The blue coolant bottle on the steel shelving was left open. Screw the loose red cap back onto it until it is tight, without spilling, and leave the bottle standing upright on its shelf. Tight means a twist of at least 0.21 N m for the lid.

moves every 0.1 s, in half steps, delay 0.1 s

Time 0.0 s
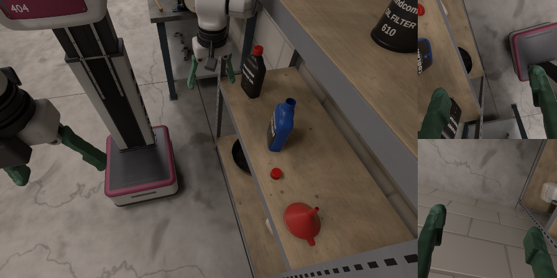C555 R446580290500600500598500522100e399542323 L505606370500600500402500478100e528533422

hold
L502496496500496500500
L505488491499490498500
L510474481498480494500
L517458470496468493500
L525442458494456492500
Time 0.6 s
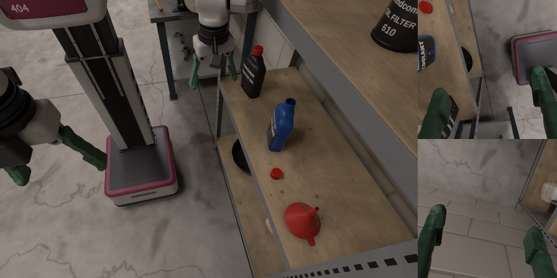C555 R447580290500600500598500522100e399542323 L509598365504600498409503459100e528532420

L529428450491446492500
L532418448486438493500
L533414449483434496500
L533412449480434498500
L533412449476434502500
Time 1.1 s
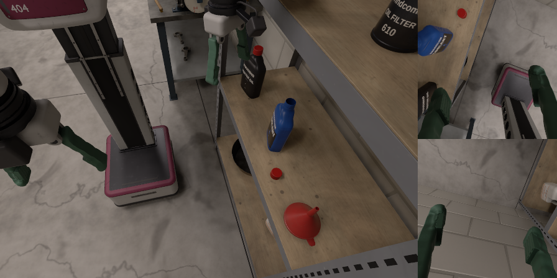C555 R446580290500600500598500522100e399542323 L518575350512599488448496414100e529533413

L535414448473434504500
L537416447471434508500
L537420444469434513500
L537422441467434517500
L538426436465434521500
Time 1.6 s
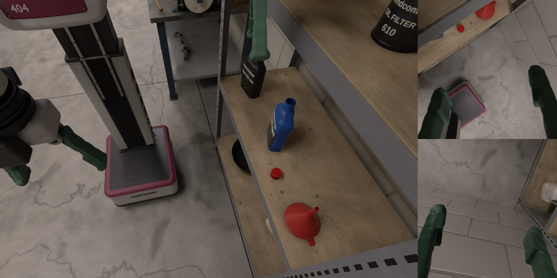C555 R447580290500600500598500522100e399542323 L528552335513594468511467406100e530534402

L535434430465434526500
L532452422467432529500
L530472416473428530500
L518504415480428529500
L506536415490428529500
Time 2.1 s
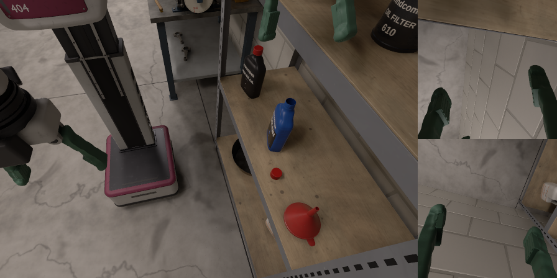C555 R447580290500600500598500522100e399542323 L535544316513588455569459440100e526537383

L496562423496432527500
L488580435501434520500
L487592449503432516500
L487594462503430516500
L491586474503434513500
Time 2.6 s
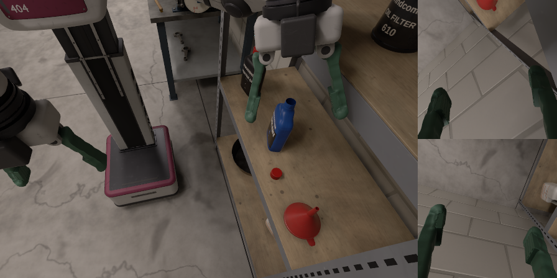C555 R446580290500600500598500522100e399542323 L532566299520592467597477498100e518550366

L495568484502442509500
L498548491499454506500
L500528497498470501500
L500512500498484501500
hold
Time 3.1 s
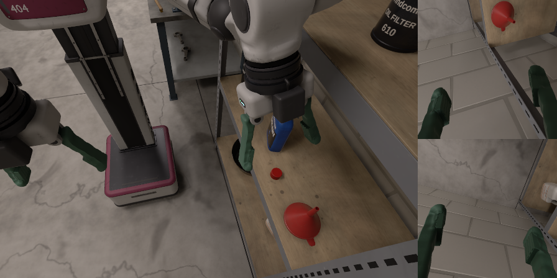C555 R447580290500600500598500522100e399542323 L532578297527593476592482534100e514556362

hold
L500500500
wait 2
R498506501 L498504501
R498514501e500516500 L498514501e500516500
R500524500e500524500 L500524500e499526498
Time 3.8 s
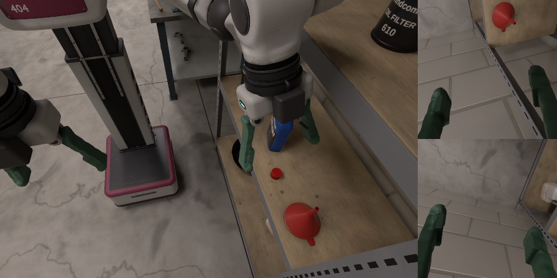C555 R446581290500600500598500522100e399543323 L532578297526593476592483534100e514557362

R500532500e500532500 L500532500e499534498
R500540500e500540500 L500540500e500540500
R500548500e500548500 L500548500e498546501
R500554500e500552500 L500554500e500550503
R500548500e500548500 L500550500e498546501
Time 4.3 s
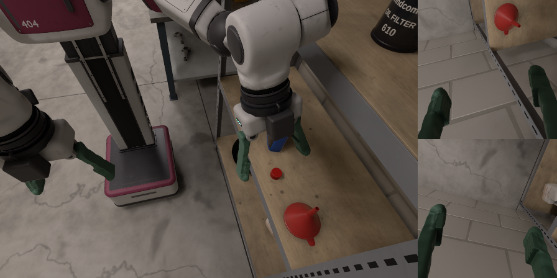C555 R446592290500600500598500522100e399555323 L532590297526593476592483534100e514569363

R500542500e500542500 L500540500e500542500
R500542500e500542500 L500540500e500542500
R498542501e500544500 L498542501e500544500
R498542501e500544500 L498544501e500544500
R500544500e500542500 L500544500e500542500
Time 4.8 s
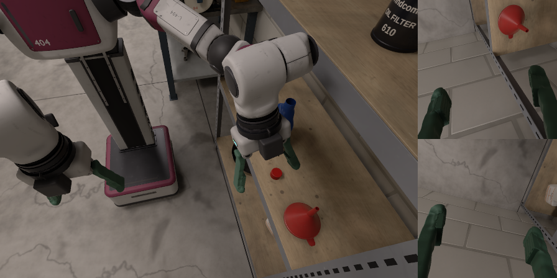C555 R446605290500600500598500522100e398568323 L532603297526593476592483534100e514582363

R500540500e500540500 L500538500e500540500
R500540500e500540500 L500538500e500540500
R500540500e500542500 L500540500e500542500
R498542501e500542500 L500542500e500542500
R498538501e500540500 L500538500e500540500
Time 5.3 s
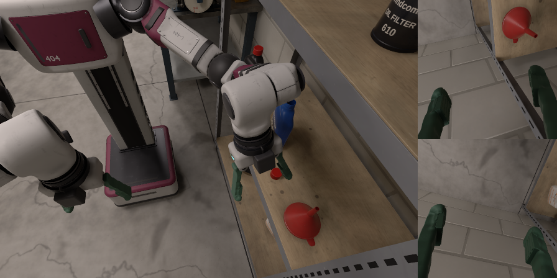C555 R447617290500600500598500522100e399579323 L532614297526593476592483534100e514593363

R500540500e500540500 L498540501e500542500
R499542498e500542500 L498544501e500544500
R500542500e500542500 L500544500e500544500
R500542500e500544500 L500542500e500542500
R500542500e500542500 L500540500e500542500
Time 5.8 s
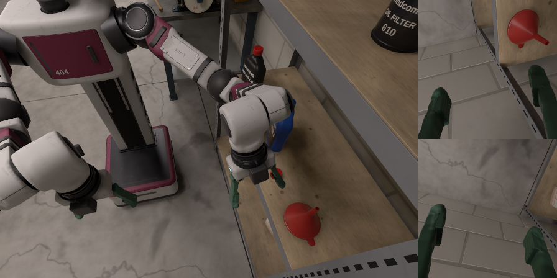C555 R447628290500600500598500522100e399591323 L532626297526593476592483534100e514605363

R498542501e500542500 L500540500e500542500
R498538501e500540500 L500538500e499540498
R500530500e500532500 L500530500e500536497
R500520500e500522500 L498520501e500526497
R500510500 L498510501
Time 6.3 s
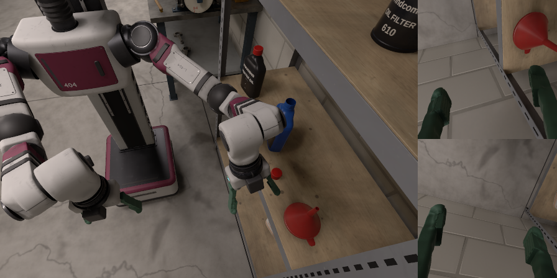C555 R446639290500600500598500522100e399601323 L532636297526593476592483534100e514615362

hold
hold
hold
R500502500 L500502500
hold
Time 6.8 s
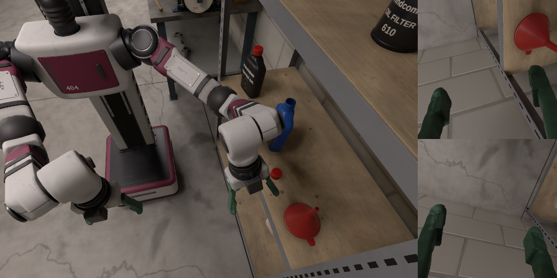C555 R446639290500600500598500522100e399601323 L532637297526593476592483534100e514615362

L503502503500496500496
L508508509501490504500
L517516517502476509493
L528526528501460514500
L539538541502444522492
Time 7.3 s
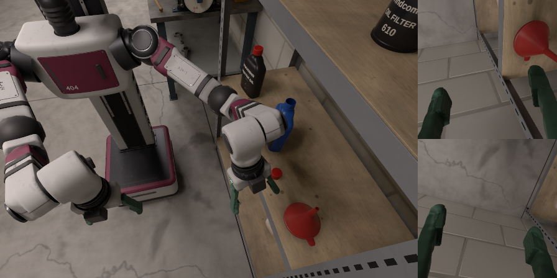C555 R446639290500600500598500522100e399601323 L536641301524595482585488551093e515615364

L547548552502428524500
L551552559502418524496
L551552562502416522500
L551552562501414520496
L551552562501414517500
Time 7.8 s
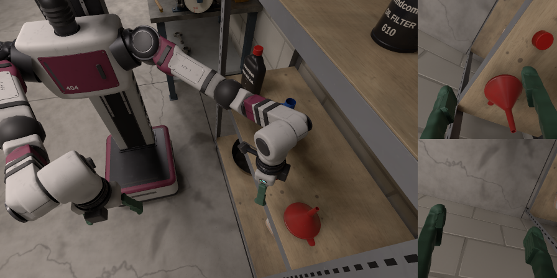C555 R447639290500600500598500522100e399601323 L550655317509599496527501596081e520615372

L552552563500414513496
L550552565500414510500
L546548563499422508497
L540542555499434506500
L530534543501448502496
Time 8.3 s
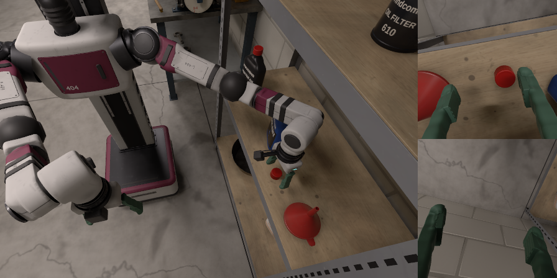C555 R447639290500600500598500522100e399601323 L563669334500600500452500588074e523615379

L520522528502466499500
L510512515500482500500
L504502505500494500500
hold
hold
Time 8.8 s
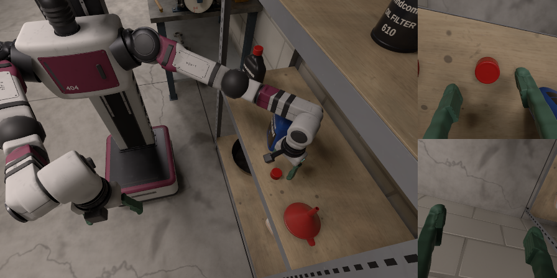C555 R446639290500600500598500522100e399601323 L566672338500600500438500578070e524615380

hold
L498506501500500500497
L498514501500500500492
L499526498
L496536498500500500487
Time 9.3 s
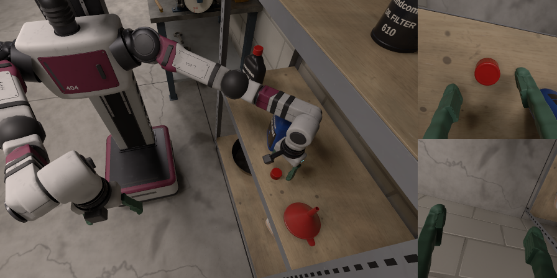C555 R446639290500600500598500522100e399601323 L565676338500600500438500578062e523616380

L496540498
L497538500500500500497
L497528500
L499516498
hold
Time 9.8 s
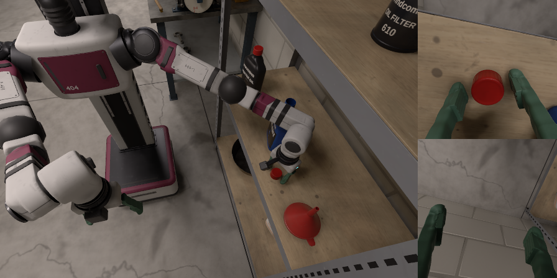C555 R447639290500600500598500522100e399601323 L565684338499600500438499578055e522619378

L500500500
L500500500499500498473
hold
hold
hold
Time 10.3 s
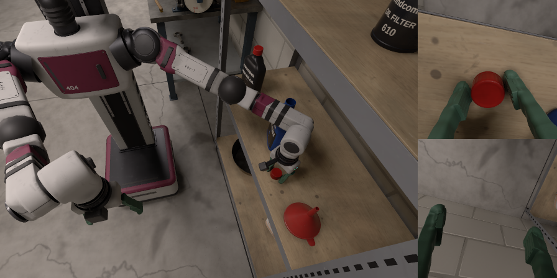C555 R447639290500600500598500522100e399601323 L565684338500600500438500578039e522619378

hold
hold
hold
hold
hold
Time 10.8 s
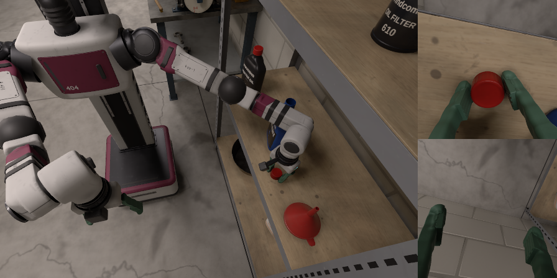C555 R447639290500600500598500522100e399601323 L565684338500600500438500578038e522619378

hold
L501492502
L501482504502498499500
L504468507503492500500
L507452512501486502500
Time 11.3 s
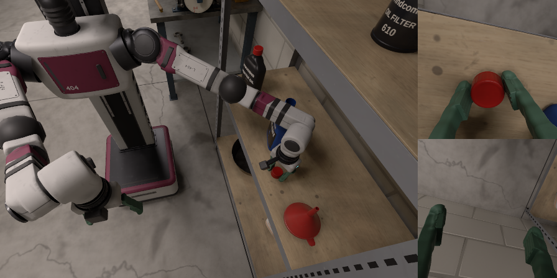C555 R447639290500600500598500522100e399601323 L566679339500600501434499576038e523618380

L514434517500478500500
L518420522502470499500
L523414525499462498500
L527412527497456497500
L528412528495452497500
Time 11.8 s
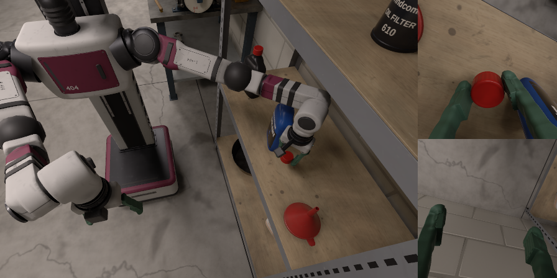C555 R446639290500600500598500522100e399601323 L571658344502600500415502553038e527608385

L531414532492448496500
L530418537489442499500
L527422542487436500500
L522426549489430499500
L514434555491428502500
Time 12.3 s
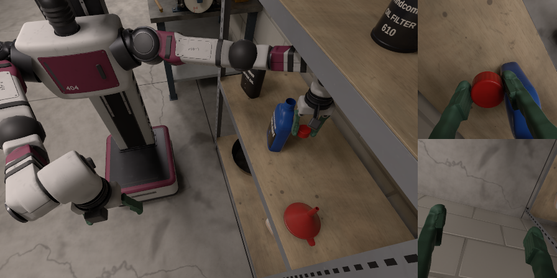C555 R447639290500600500598500522100e399601323 L579636356506599492400506496038e529596394

L499448562495428507500
L486464565502432509500
L476478559508444509500
L471490547509456511500
L474498532509470511500
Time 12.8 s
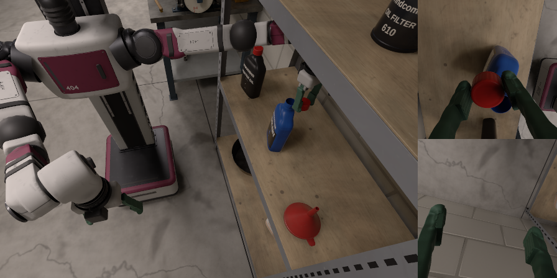C555 R446639290500600500598500522100e399601323 L575626372503600497419501442038e529591408

L481502518506484508500
L489502509504494505500
L497502503501498502500
hold
L500500500
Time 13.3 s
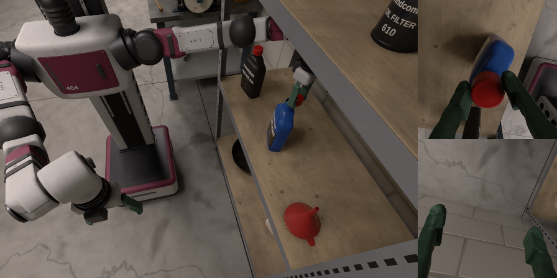C555 R446639290500600500598500522100e399601323 L573627374499600500424500435038e529590409

L498500501
L494500508
L486500511
L485500510
L488500507
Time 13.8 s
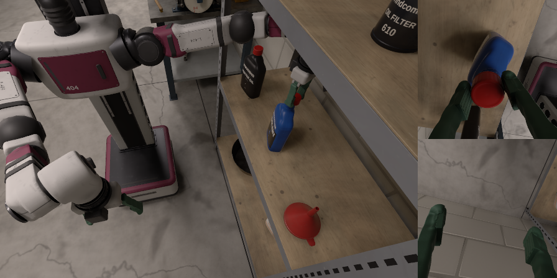C555 R446639290500600500598500522100e399601323 L571627376500600500424500435038e528588414

L495502504
L500504500
L500504500
hold
hold
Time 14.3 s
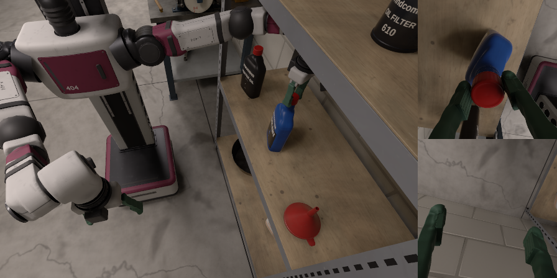C555 R446639290500600500598500522100e399601323 L570628376500600500424500435038e528587415

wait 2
L500502500
L500504500
L499504498
L499506498
L500506500
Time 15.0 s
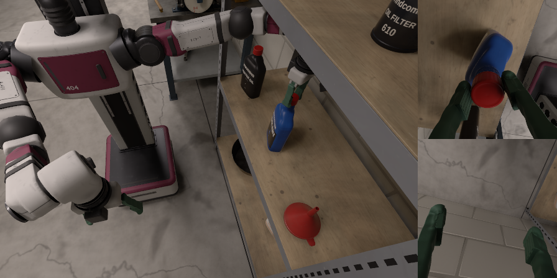C555 R446639290500600500598500522100e399601323 L570629376500600500424500435038e528587415

hold
L498500501
L498500501
hold
L500502500
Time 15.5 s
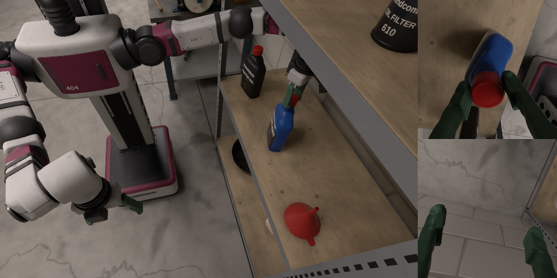C555 R446639290500600500598500522100e399601323 L570629376500600500424500435038e528587416

L500508500
L500514500
L500512500
L500508500500504500500
L498504501502518499500
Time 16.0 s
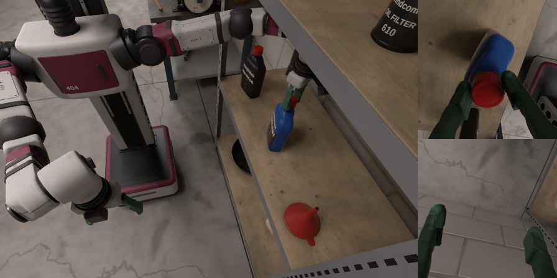C555 R447639290500600500598500522100e399601323 L570632376499600500423499436038e528588416

L497502500500536500500
L500504500498558501500
L500504500500580500500
L500504500500596500500
L500504500500604500500
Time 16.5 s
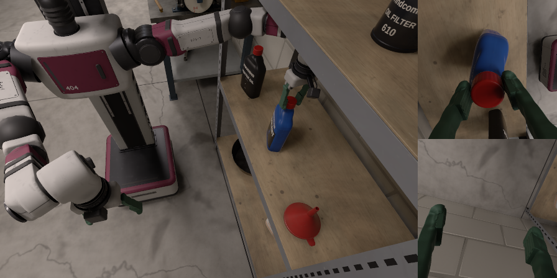C555 R446639290500600500598500522100e399601323 L570632376500600500401500484038e528587417

R500500500 L500504500500608500500
L500504500500610500500
L500504500500608500500
L498504501500608500500
L498504501500610500500
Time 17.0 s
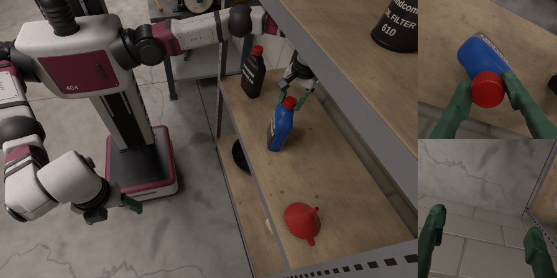C555 R446639290500600500598500522100e399601323 L569632376500600500435500576038e527586417

L501504502500610500500
L501504502500610500500
L501504502500608500500
L501504502500608500500
L501504502500610500500
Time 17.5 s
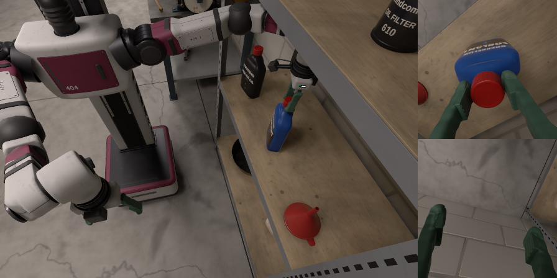C555 R446639290500600500598500522100e399601323 L569633376500600500543500590038e527585418

L503504503500610500500
L503504503500608500500
L504504502500608500500
L503504500500608500500
L503504500500596500500
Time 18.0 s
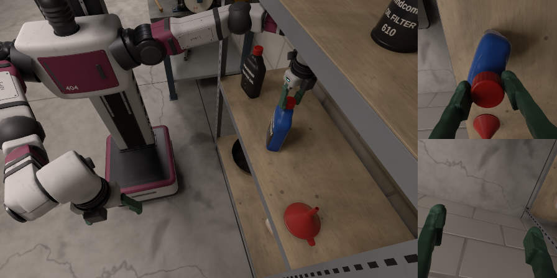C555 R446639290500600500598500522100e399601323 L569633377500600500598500519038e527585418

L503504500500582500500
L503504500500562500500
L502504499500542500500
L502504499500522500500
hold
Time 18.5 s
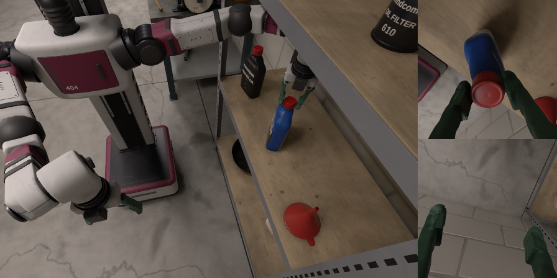C555 R446639290500600500598500522100e399601323 L570633377500600500591500459038e527586417

hold
R503508497502506496500
R503520495505512491500 L502502499
R505538491508522481500 L500498500
R508554488511532473500 L500492500
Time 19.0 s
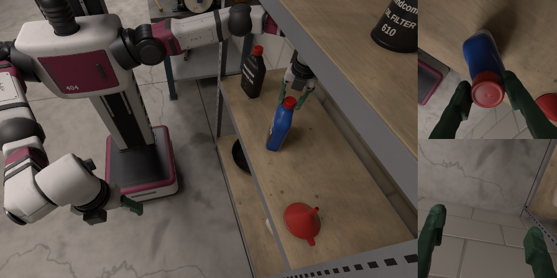C555 R447642289506600502599494515100e396606321 L570633377500600500591500458038e527586418

R507572486518544465500 L497484497
R506584485521554457500 L490478488
R504588486524562454500 L474478465499506498500
R502588490529566453500 L459482438499510498500
R499584496534566454500 L458484418497510497500
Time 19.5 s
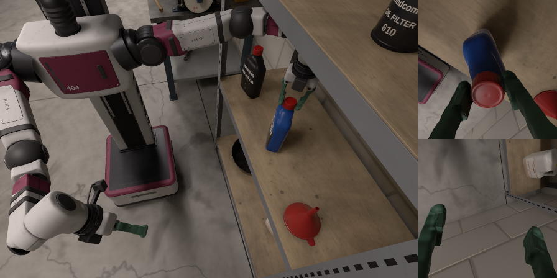C555 R449664285544589508585461463100e383633324 L567631371500600500589500455038e529590414

R497578500539564456500 L461488405493512495500
R495570504544564459500 L466490399488514492500
R491564508548564461500 L469490396484512490500
R486556509549560462500 L468488397484512490500
R486550509549554465500 L466488399485514491500
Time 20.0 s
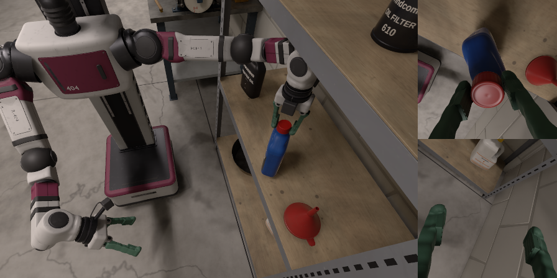C555 R448685286579562500526467409100e372654338 L557630344506599492583491446038e529601394

R488542507542544473500 L464490400487514490500
R489532506535534479500 L461490402488516492500
R493518504524524485500 L454490406491518495500
R495510504515514493500 L448492408493518495500
R497504503506506498500 L442496413496520495500
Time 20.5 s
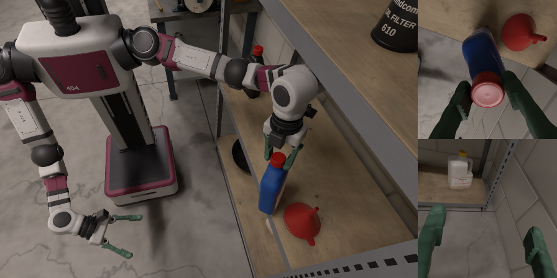C555 R446694287588546489489498401100e369661346 L547629316510598482573481435038e522605373

R498500501 L437500417499522498500
L431506425504524502500
L424512433510526502500
L416518445514532504500
L414524454514536507500
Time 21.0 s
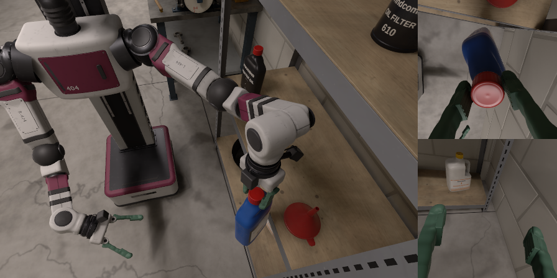C555 R446694287588546489487500401100e369661346 L528634295505599487556487418038e508603353

L414534462512538508500
L418544466508542506500
L422554474503546503500
L424560482498548501500
L422562497497546503500
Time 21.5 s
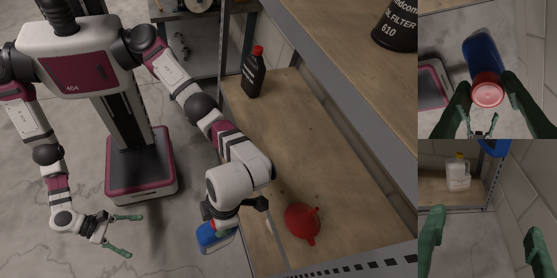C555 R446694287588546489487500401100e369661346 L505648285497600496519497402038e496610344

L421560508497542503500
L416554512500538503500
L412548510501534502500
L409544505500528500500
L409538499500524500500
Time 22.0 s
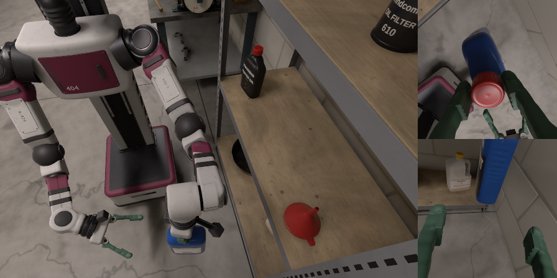C555 R446694287588546489487500401100e370661346 L480667286495600497479496402038e486629345

L422528497500518500500
L441516494498512501500
L468506495498508501500
L489498499
hold
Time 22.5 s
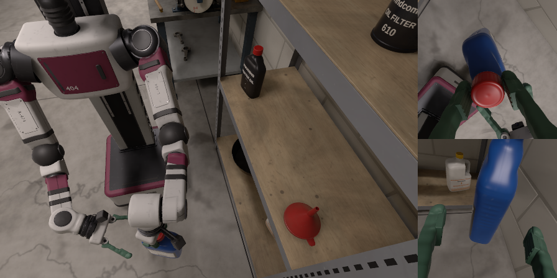C555 R445694287588546489487500401100e369661346 L467673284494600498469496405038e478633344

L500492503
hold
hold
hold
hold
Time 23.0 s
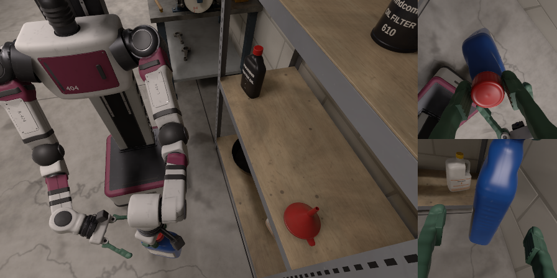C555 R446694287588546489487500401100e370661346 L467673284494600498469496405038e478633344

L498490501
R498496501 L497490503
hold
hold
R500498503
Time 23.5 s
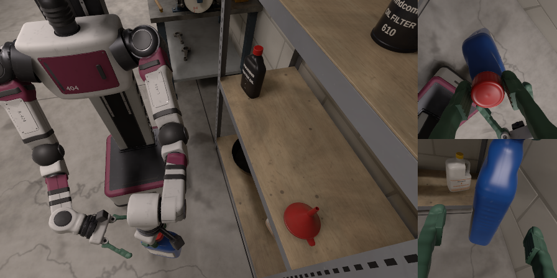C555 R446694287588546489487500401100e369661346 L466673285494600498469496405038e478633344

hold
R504498502500500500497
R510498500498500501500
R523496497497500503488
R537496495497500505500
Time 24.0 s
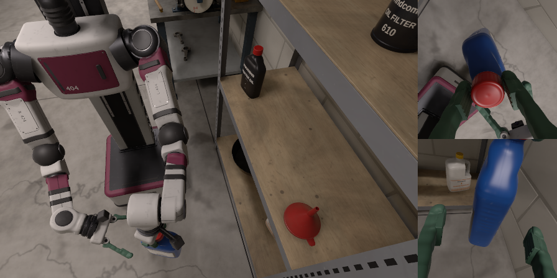C555 R448694287588546488487499401100e371660345 L466673285494600498469496405038e478633344

R546498493497500505477
R546498493
R537498495498500501484
R524498498
R512498498500502500500
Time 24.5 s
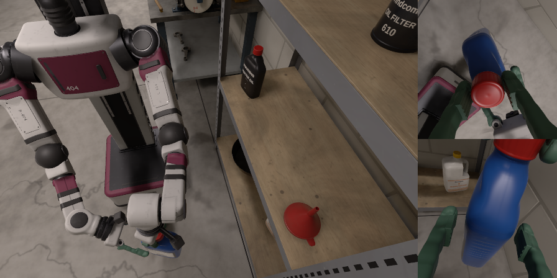C555 R459694285587549488488497401073e379654340 L466673285494600498469496405038e478633344

hold
hold
R500498503500500500479
hold
hold
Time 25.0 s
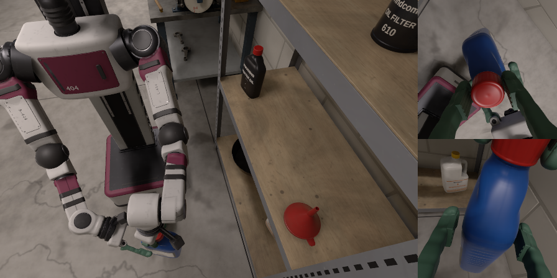C555 R460694285586549487487497401065e379653340 L466673285494600498469496405038e478633344

R498498501
hold
hold
hold
hold
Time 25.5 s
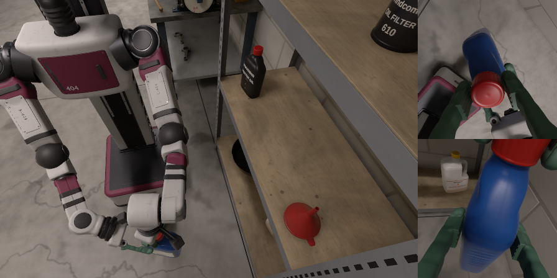C555 R460694285586549487487497401056e379653340 L466673285494600498469496405038e478633344

L500492500497522500500
L500492500497542500500
L500492500496548498500
L498492501496550498500
L498492501496546498500
